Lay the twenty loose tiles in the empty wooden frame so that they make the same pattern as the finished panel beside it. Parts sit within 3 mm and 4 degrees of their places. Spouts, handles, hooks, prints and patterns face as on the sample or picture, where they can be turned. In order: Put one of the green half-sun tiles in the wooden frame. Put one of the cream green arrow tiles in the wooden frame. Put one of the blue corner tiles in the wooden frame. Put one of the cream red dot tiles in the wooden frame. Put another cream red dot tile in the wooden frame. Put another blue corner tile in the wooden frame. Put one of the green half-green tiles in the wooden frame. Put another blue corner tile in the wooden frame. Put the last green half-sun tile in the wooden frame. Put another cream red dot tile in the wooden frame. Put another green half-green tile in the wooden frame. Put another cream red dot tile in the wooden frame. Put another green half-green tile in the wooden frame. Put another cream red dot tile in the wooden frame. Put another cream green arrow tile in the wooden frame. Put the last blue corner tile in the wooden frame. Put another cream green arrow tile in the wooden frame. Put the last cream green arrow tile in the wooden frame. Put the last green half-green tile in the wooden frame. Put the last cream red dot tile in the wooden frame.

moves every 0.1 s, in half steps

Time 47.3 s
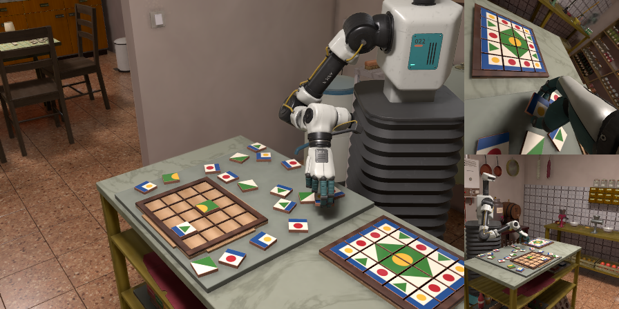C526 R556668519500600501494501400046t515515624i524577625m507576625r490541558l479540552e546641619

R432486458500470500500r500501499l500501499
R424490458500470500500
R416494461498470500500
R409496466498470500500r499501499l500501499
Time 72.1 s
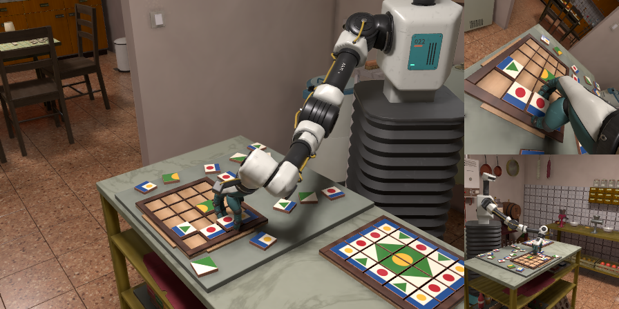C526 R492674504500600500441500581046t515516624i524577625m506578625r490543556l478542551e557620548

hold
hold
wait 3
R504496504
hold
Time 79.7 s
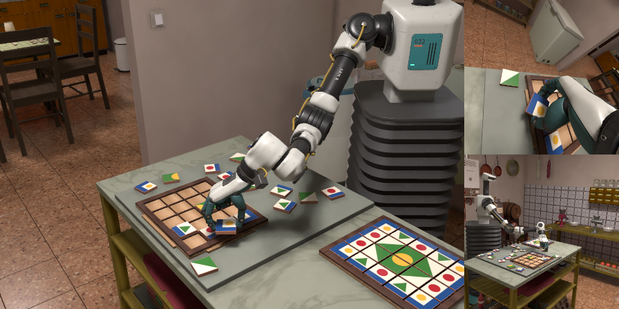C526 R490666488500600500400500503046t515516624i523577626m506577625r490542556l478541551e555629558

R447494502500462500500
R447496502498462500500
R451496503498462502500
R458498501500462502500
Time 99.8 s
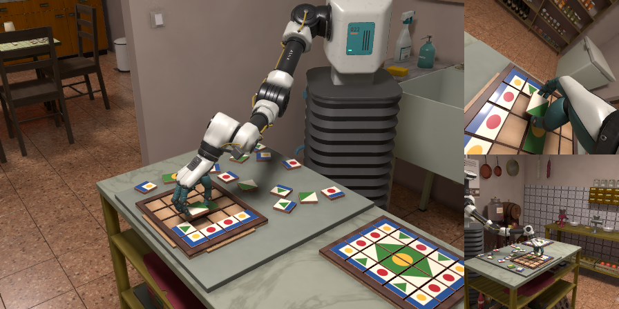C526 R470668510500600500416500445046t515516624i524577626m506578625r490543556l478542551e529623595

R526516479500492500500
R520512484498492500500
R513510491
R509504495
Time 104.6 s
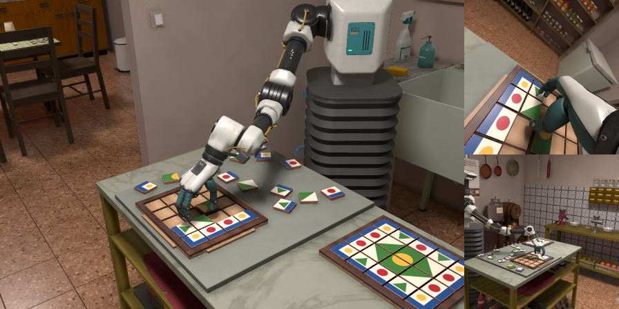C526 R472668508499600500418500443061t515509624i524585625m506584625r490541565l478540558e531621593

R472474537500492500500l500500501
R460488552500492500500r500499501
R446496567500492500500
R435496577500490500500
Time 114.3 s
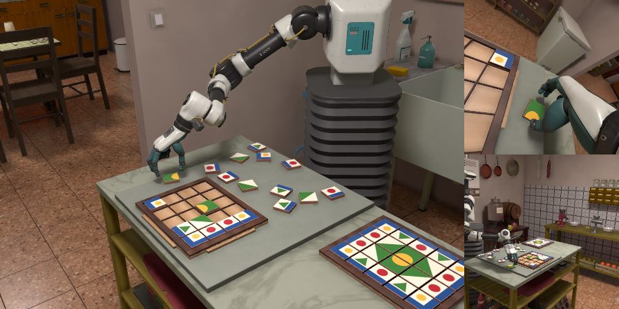C526 R444671571499600500404499470060t515509624i524584626m507585625r490540566l479539560e491621657

R504512519
R503508512502504500500
R503502508
hold
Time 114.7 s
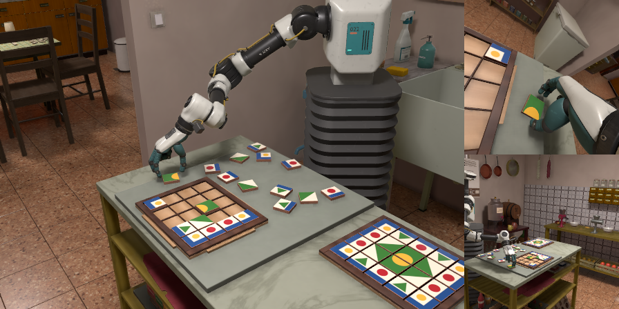C526 R444673574499600500404499473060t515509624i524584626m507585625r490540566l479539560e491621659

R502498500
hold
hold
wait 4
R502498498
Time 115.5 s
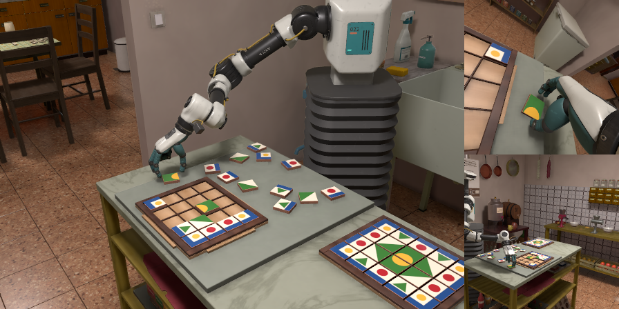C526 R444673574499600500404500473060t515509624i524584626m507585625r490540566l479539560e491621659

hold
hold
hold
R502502500
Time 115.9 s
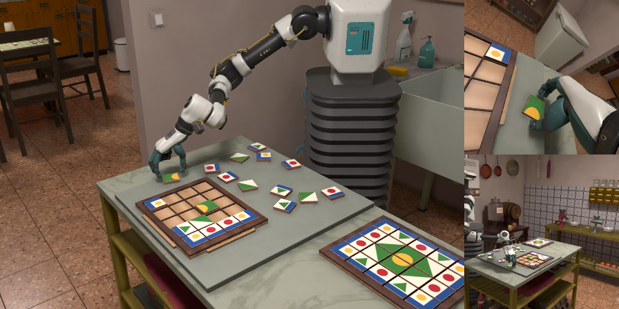C526 R444673573499600500404500473060t515509624i524584626m507585625r490540566l479539560e491622659

R502510500
R502516500
R504518500
R502514500
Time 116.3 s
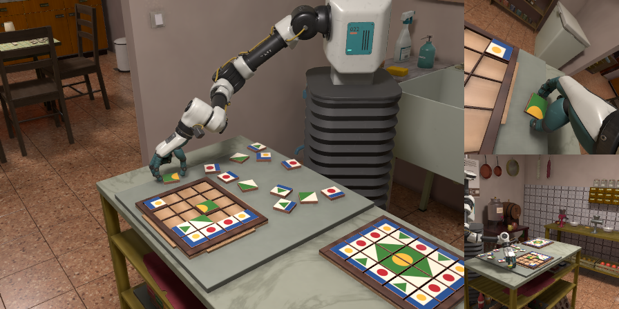C526 R444677573500600501404500473060t515509624i524584626m507585625r490540566l479539560e493625658

R502508500498500500500
R502502500
hold
hold
Rt500505500i500495500m500495500
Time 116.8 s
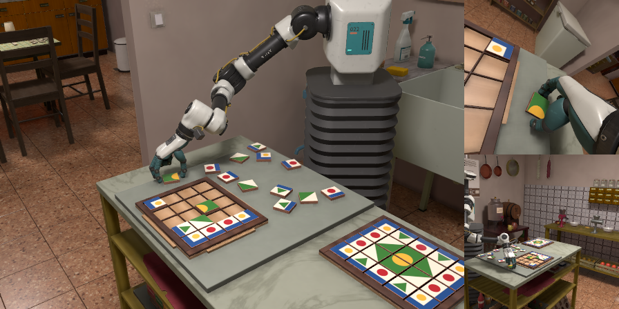C526 R444678573500600500404500473059t515510624i524584626m507584625r490540566l479539560e494625658

Ri500491500
Ri500495500m500495500
Rt500504500i500495500m500495500
Ri500499500m500495500
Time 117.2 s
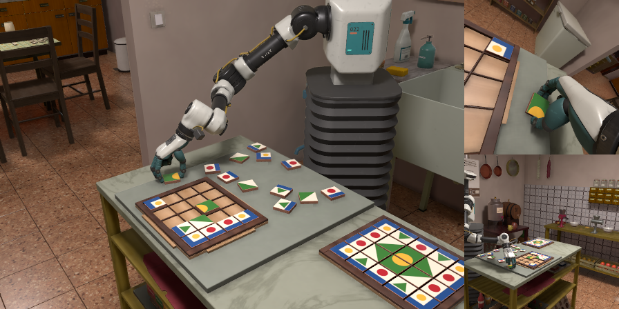C526 R444678573500600500404500473048t515514625i524577626m507578626r490540566l479539560e494625658

Rt500501500i499498500m500499500
Rt501506499i499496499m500498499r500500499l500500499
Rt501511499i499494499m500496499r500500497l501500497
R502494500t501511499
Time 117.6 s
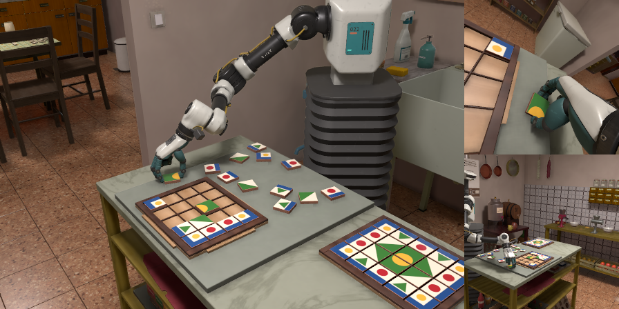C526 R444678573500600500404500473047t515515624i524576626m507577625r490540564l479539558e494625658

R502482500t501513499i500492499m500494499r500500497l501501497
R502466498r500500497
R505458492500496500500r500500497l500500498
R510456481500492500500r500500497l500500498
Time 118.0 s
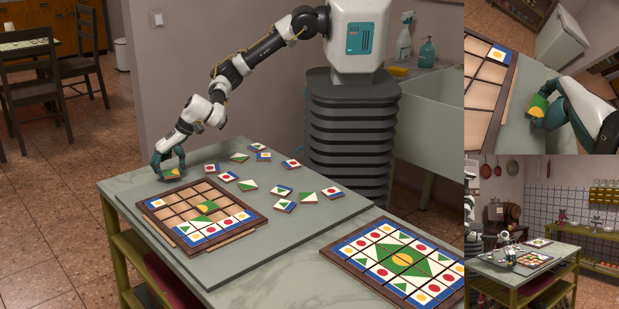C526 R445672572500600500404500471046t515515625i524576626m507577625r490540560l479540555e491622659

R516462466500490500500
R522468448500488500500m499495499r500501497l500501498
R527476433500488500500
R531480421500488500500
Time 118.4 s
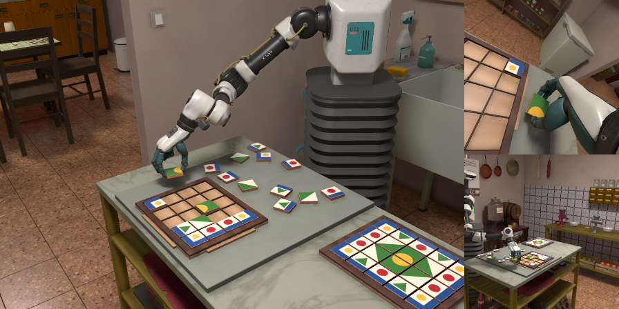C526 R449667561500600500407500464046t515515625i524576626m506577625r491541557l479541553e495627650

R536488411500488500500r499501499l500501498
R538494408500488500500
R541496404500486500500
R538496406500486502500t500513498r500502499
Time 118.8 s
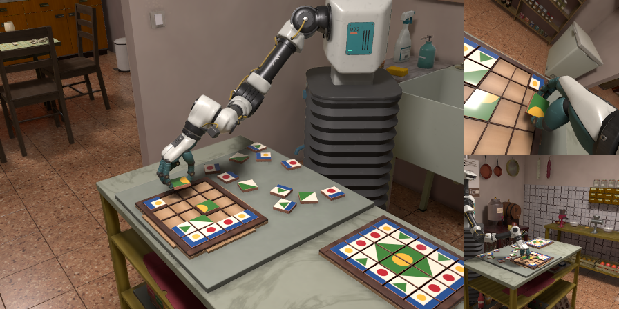C526 R455666545501600500410501457046t515515625i524576626m506577625r490542557l478542551e509635629

R536496411500488502500
R533496421500488502500
R530500431500488500500
R524504442498488500500
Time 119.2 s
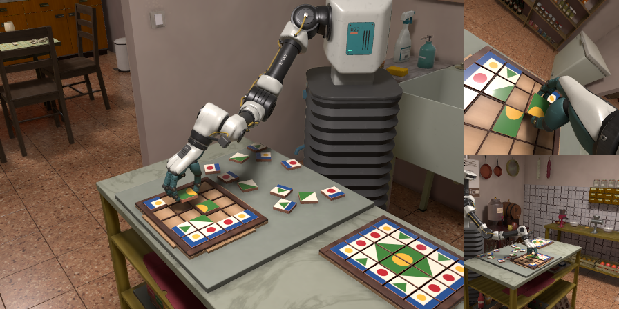C526 R462667526500600501415501448046t514515625i524576626m506577625r490543556l478542551e519632611

R519510454498488500500
R516514464498490502500
R513516475500492502500
R512514483500494500500
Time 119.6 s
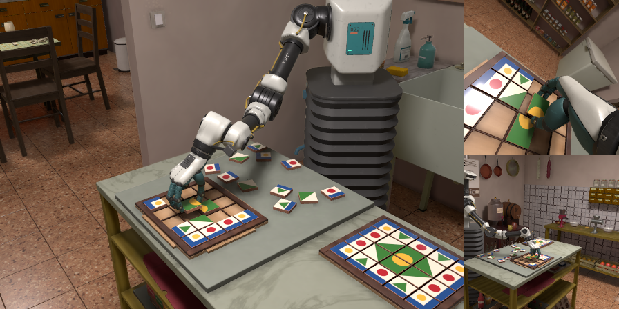C526 R464670519500600501418500442046t514515625i524576626m506577625r490543556l478542551e523629605

R507508489
R505504494498498500500
R502500498
hold
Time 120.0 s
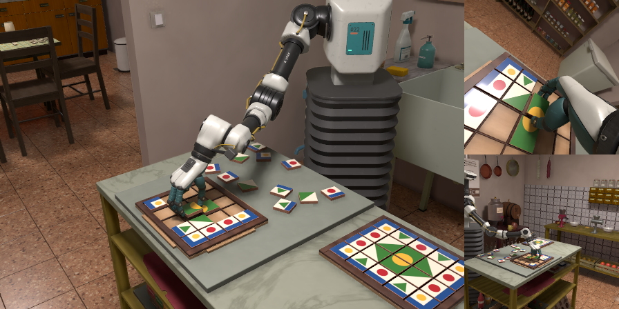C526 R465672518500600500419500441046t514515625i524576626m506577625r490543556l478542551e524628603

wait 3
Rt502512498i499493499
hold
hold
R504496502500504500500
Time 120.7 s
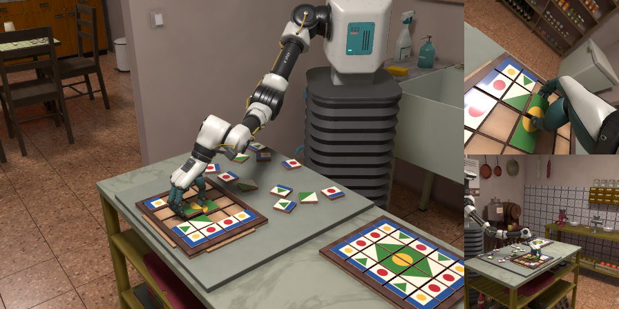C526 R465672518500600500419500441046t515515624i524576626m506577625r490543556l478542551e524628603

R504500502500506502500
R504502500
R502502502500502500500
R502500502
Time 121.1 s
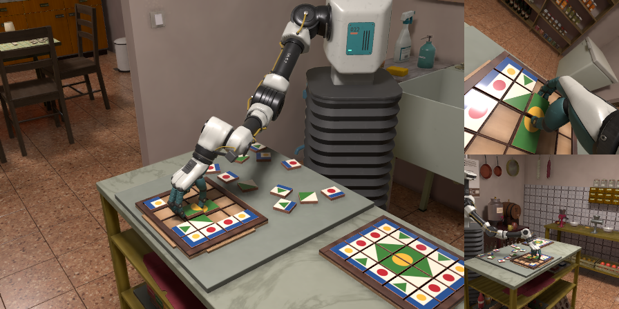C526 R465673517500600500417500444046t515515624i524576626m506577625r490543556l478542551e525628602

hold
hold
hold
Rt500506499i500496499m500497499
Rt499500500i500499500m500499500
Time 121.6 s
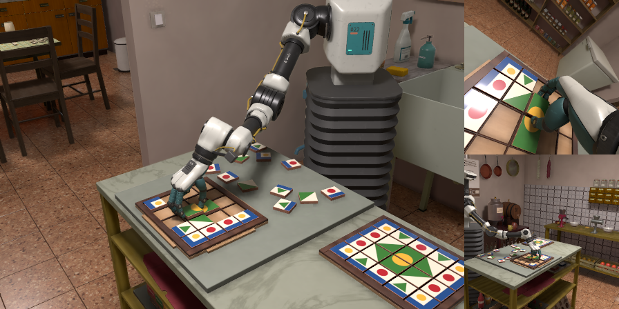C526 R465673518500600500417500444047t515514624i524576625m506576625r490543556l478542551e525628602

Rt500498500i500502500m500502500
Rt500497500i500505500m500505500
Rt501494500i500509500m500508500r500499502l500499501
Rt501496500i500507500m500506500r500497503l501497503
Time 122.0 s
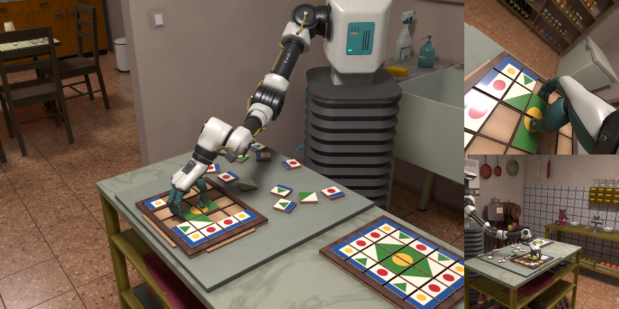C526 R465673518500600500417500444059t515509624i524583626m506583625r490542557l478541551e525628602

Rt500498500i500503500m500503500r500499505l501498505
Rr500499503
R502488502t500501500r500500502l500500502
R502472502r500500502l500500502
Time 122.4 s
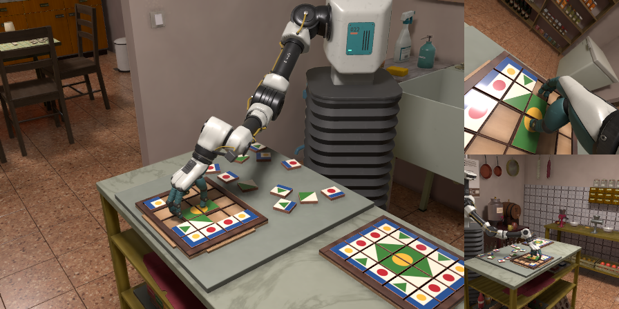C526 R465672518500600500417500444060t515509624i524585626m506584625r490541561l479539556e525628602

R505460507r500500502
R508460517r500500502l500500502
R515470532r500500502
R521482547502498500500r500500502l500500502
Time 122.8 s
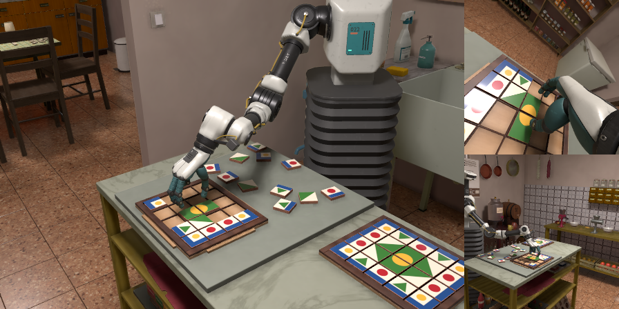C526 R467666521500600500417500444060t515509624i524585626m506584625r490541564l478539558e523630606

R530494562r500500502
R534496574500498500500l501500501
R541498585r500499501
R542496593500498500500
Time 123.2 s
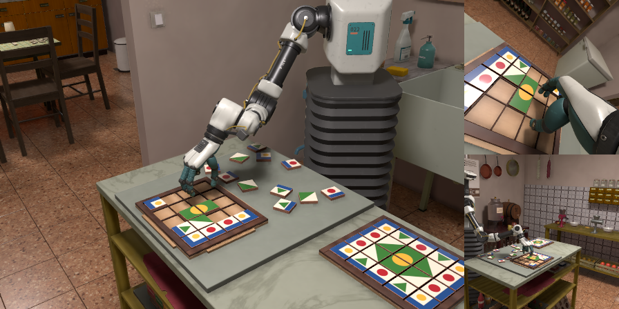C526 R473666534499600500418499443060t515509624i524584626m506584625r490541566l479539559e520640622

R546498596
R546496596
R544498591500498498500
R541498585
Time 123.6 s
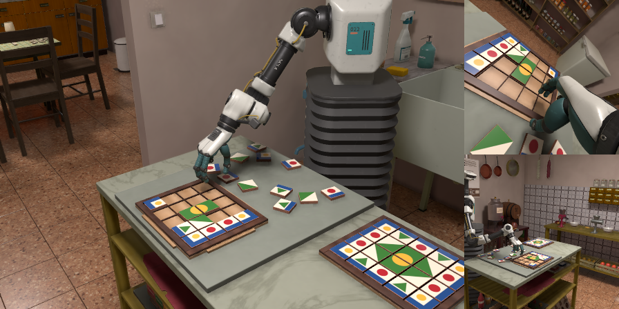C526 R482666555499600499419499442060t515509624i524584626m506584625r490540566l479539559e514643643

R538502579502498498500
R531510568
R526516555
R521520545500498500500
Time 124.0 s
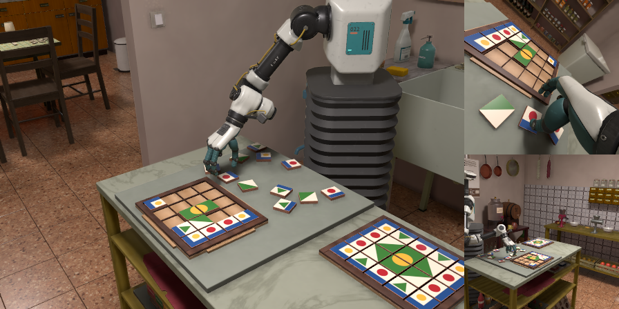C526 R488668568500600500419500441060t515509624i524584626m506584625r490540566l479539559e508640660

R517518532
R514518524
R510512515
R507510509
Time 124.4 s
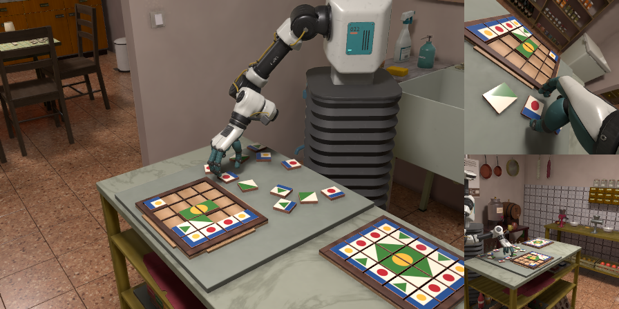C526 R490672573499600500420499440060t515509624i524584626m506584625r490540566l479539559e508639667

R504504504
hold
R502498500
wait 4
R502500496
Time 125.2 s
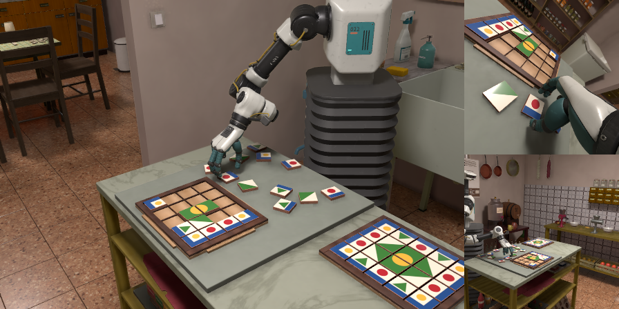C526 R490672573500600500420500440060t515509624i524584626m506584625r490540566l479539559e508639668

hold
hold
hold
R502504498
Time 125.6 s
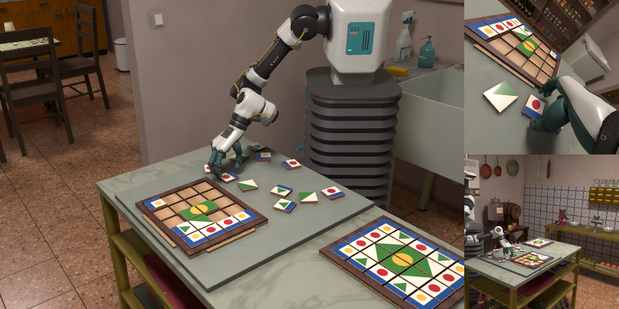C526 R490673573500600500420500440060t515509624i524584626m506584625r490540566l479539559e509640667

R504512498
R504518498
R502518498
R502514500
